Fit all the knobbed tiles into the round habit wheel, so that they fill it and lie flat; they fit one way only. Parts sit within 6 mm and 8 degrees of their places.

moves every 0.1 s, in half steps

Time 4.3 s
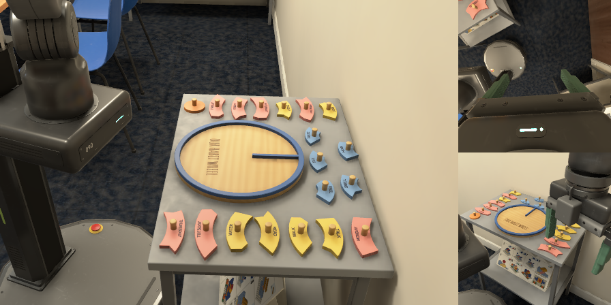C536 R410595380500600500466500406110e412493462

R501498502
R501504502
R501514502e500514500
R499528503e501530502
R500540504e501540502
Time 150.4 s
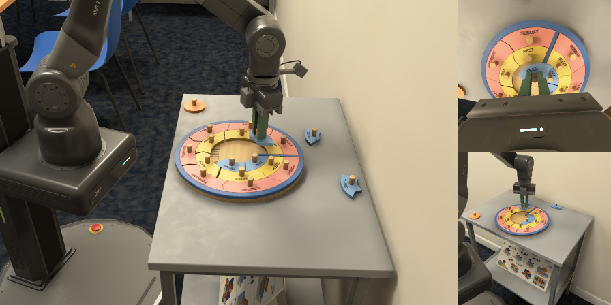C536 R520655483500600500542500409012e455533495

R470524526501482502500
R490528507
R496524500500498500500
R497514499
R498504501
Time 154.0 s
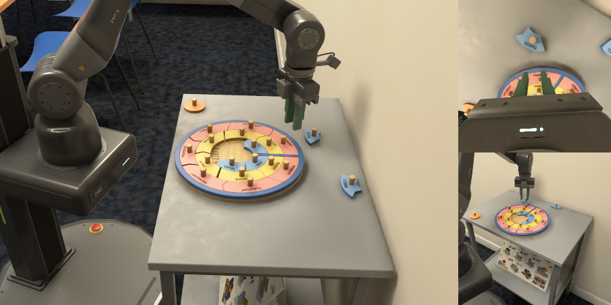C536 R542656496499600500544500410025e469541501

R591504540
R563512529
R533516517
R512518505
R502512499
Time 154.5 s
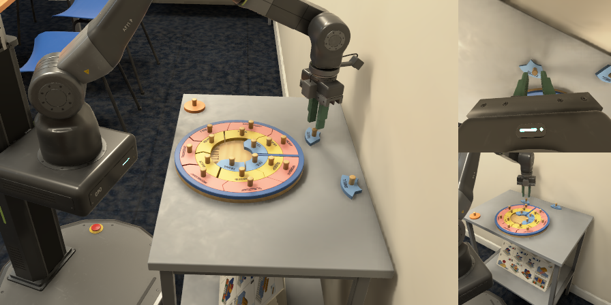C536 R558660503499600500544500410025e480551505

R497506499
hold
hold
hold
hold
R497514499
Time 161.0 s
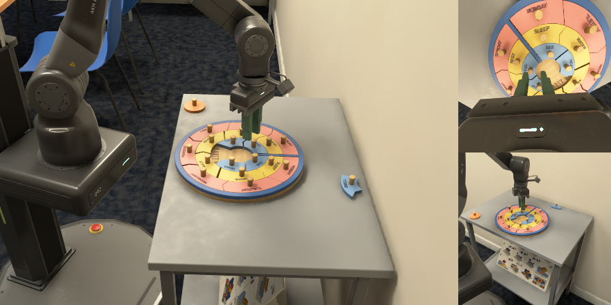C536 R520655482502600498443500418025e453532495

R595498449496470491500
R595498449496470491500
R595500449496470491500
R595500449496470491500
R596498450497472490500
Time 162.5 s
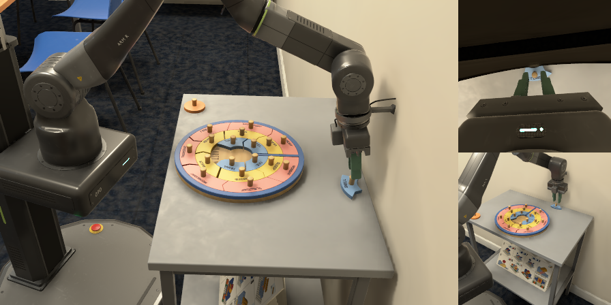C536 R573660455519598499495500400025e485556482

hold
hold
hold
R498514501
R498530501
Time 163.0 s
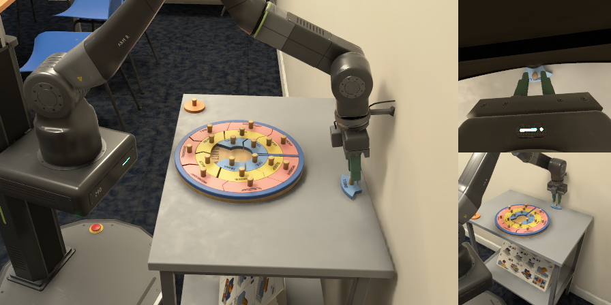C536 R573661455520598499495500400025e486556482

R498532501
R497520499
R497510499
hold
hold
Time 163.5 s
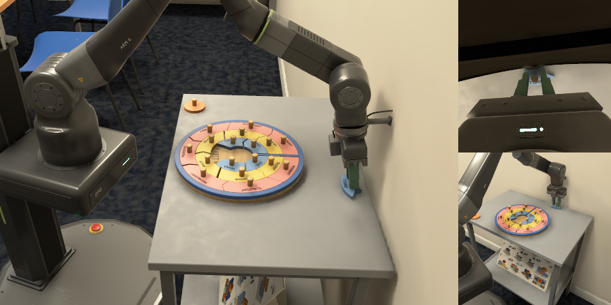C536 R573666455519598499495500400025e488558482

R498498501499498498484
hold
R498498501500500500500
hold
hold
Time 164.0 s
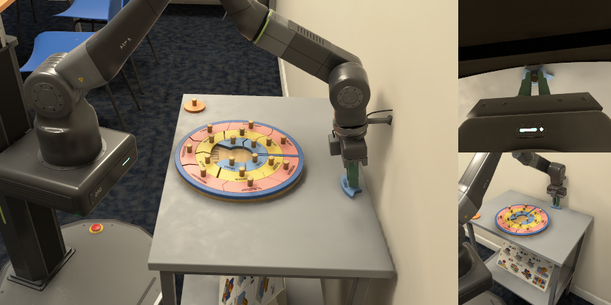C536 R573666455520598499496500400012e488558482

hold
hold
R497498499500500500496
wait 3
R498482501
R498466501
R498450501
R496448500
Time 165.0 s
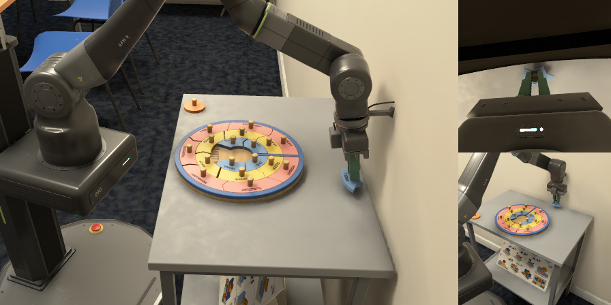C536 R573660456520598499496500400012e485556482

R484456503
R467472510500502500500
R439484521
R412492530500504500500
R392496535
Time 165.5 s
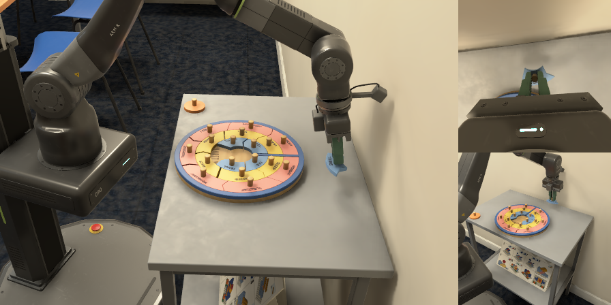C536 R560654460520598499494500400012e475545485

R383498538500504500500
R381500539501504502500
R381500539501504502500
R381498539501504502500
R381498539500506500500
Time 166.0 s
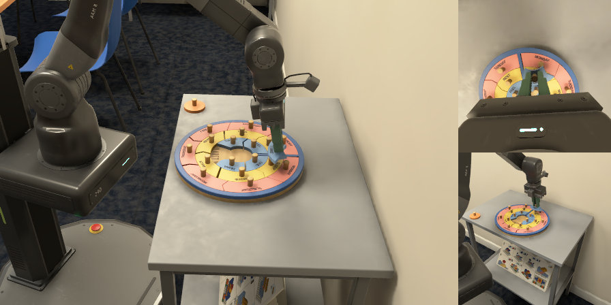C536 R532654469520598498491500400012e453532490

R383498538
R389500537501504502500
R406500531501504502500
R430502521
R460514513
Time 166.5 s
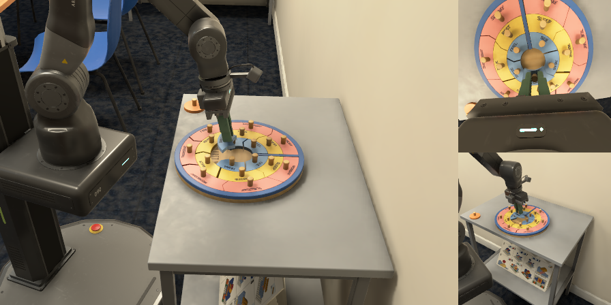C536 R502654478520598497487500401012e434525493

R483526506
R496528502
R497522499
R499512498
R500504500
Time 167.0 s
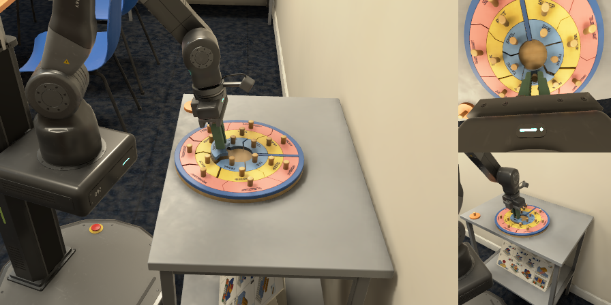C536 R500660479519598498487500401012e438526494

hold
hold
hold
R499502498500502500500
R499506498
R498510501
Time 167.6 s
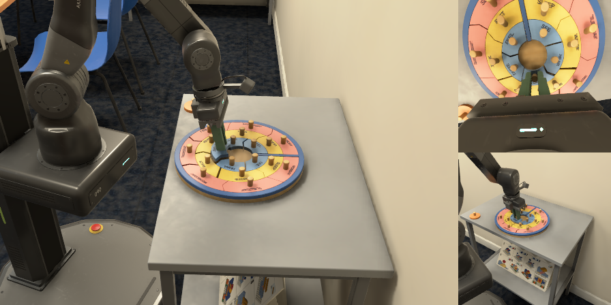C536 R500661479519598497486500401012e439526494

R498514501
R497514499
R495510498500498500500
hold
R497502499
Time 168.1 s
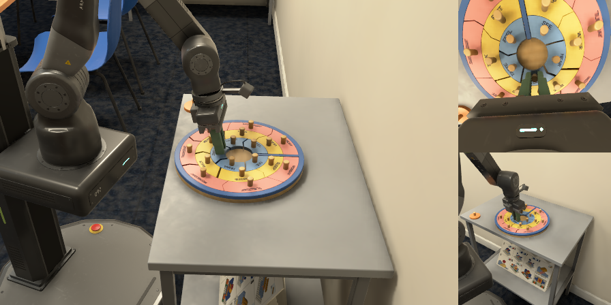C536 R500663479519598497487500401012e442527494

hold
hold
R498500501500500500513
hold
hold
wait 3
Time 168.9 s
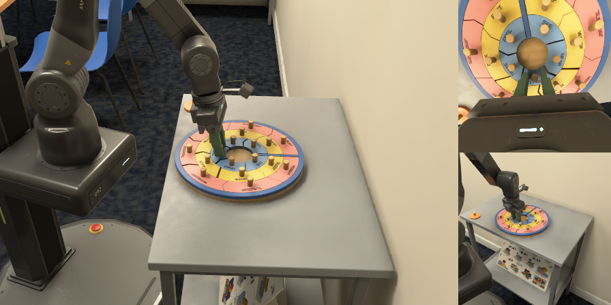C536 R499664479519598497487500401025e442527494

R500496500
R499486498
R499474498
R496464502
R495462509
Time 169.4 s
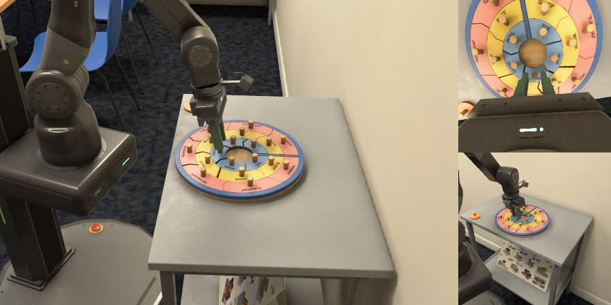C536 R499658479519598497487500401025e437526494

R491472527501500502500
R485488547500500504500
R477498571502500508500
R471500590502500508500
R466500599503500510500
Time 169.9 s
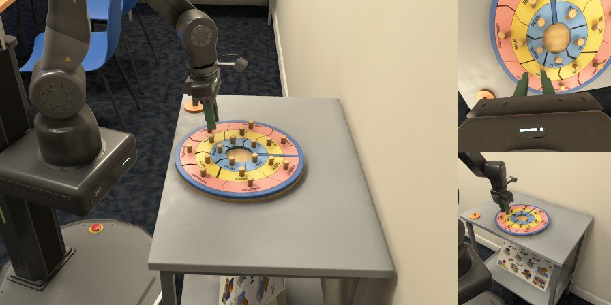C536 R494655496514599498487500401025e430524498

R467500601503500510500
R467500601503502510500
R467500601503502510500
R467500601504500512500
R468500598504500512500
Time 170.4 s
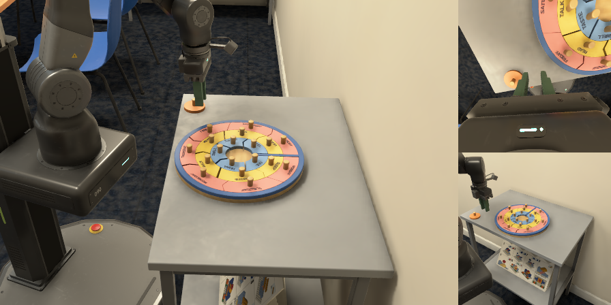C536 R485655523505600498486499401025e428524505

R470500588503500510500
R474502573504500507500
R484510548503500505500
R491518527
R496522511
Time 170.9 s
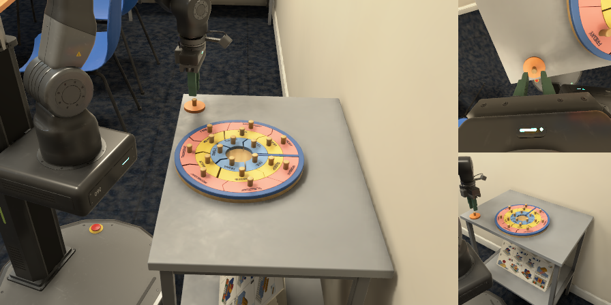C536 R480658538500600499486499401025e429526513

R498520501503500501500
R499512498
R499504498
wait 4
R501500497
hold
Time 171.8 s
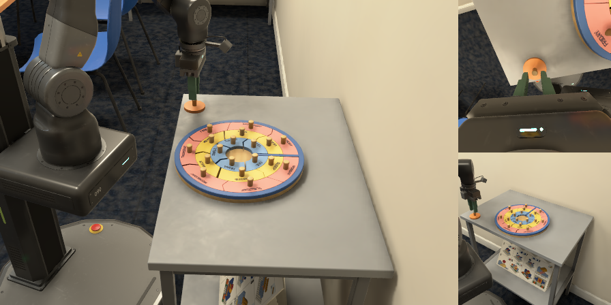C536 R480660538500600500486500401025e431527514

hold
hold
R499516498
R499530498
R499532498
R499522498
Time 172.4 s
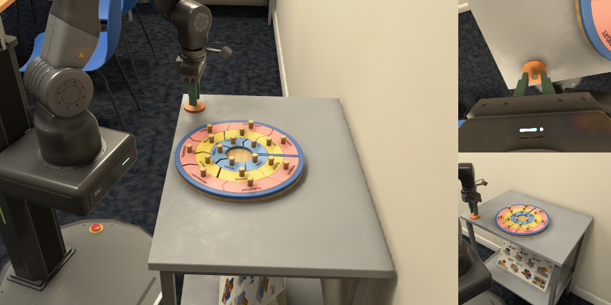C536 R480665537500600500486500401025e435528518

R499512498
hold
hold
R499498498500500500483
hold
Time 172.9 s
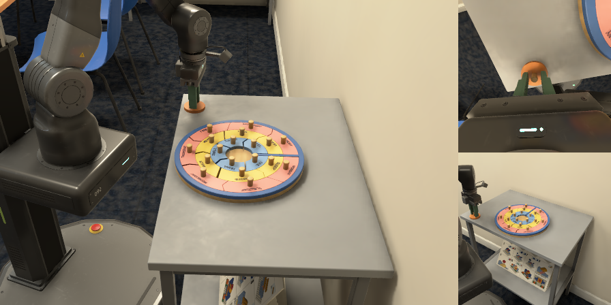C536 R480667537500600500486500401024e436529519

hold
hold
hold
hold
R500482500
R500466500
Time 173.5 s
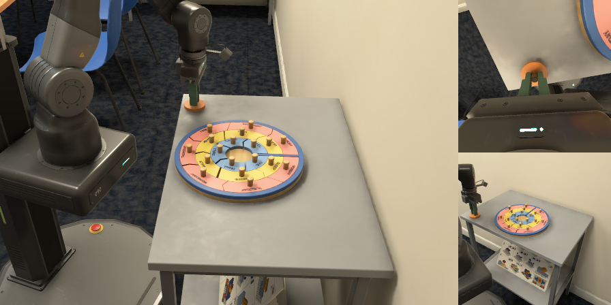C536 R480664538500600500486500401013e435528518

R499452498
R501448493
R508456480
R517472463
R532488433
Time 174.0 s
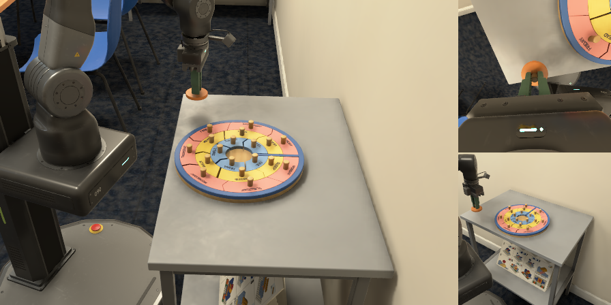C536 R483654532500600500486500401013e428525509

R543496407
R552498392
R554500389
R555500386
R555500386
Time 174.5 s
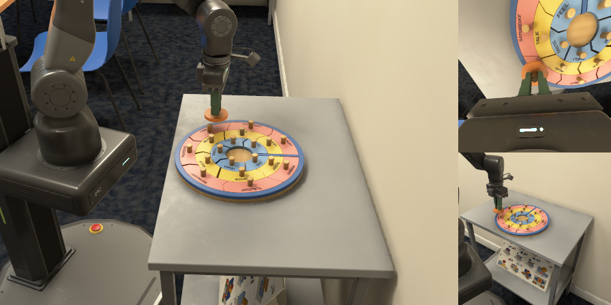C536 R497654503499600501486501401013e435526502

R553500387
R553500389
R545500402
R535504422
R522516454
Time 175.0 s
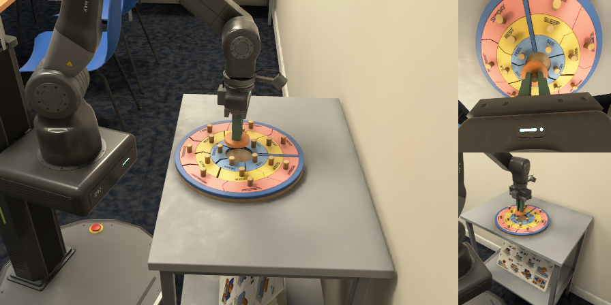C536 R509655479500600501486501401013e446529493

R510526479
R502526495
R497522499
R498512501
R498504501
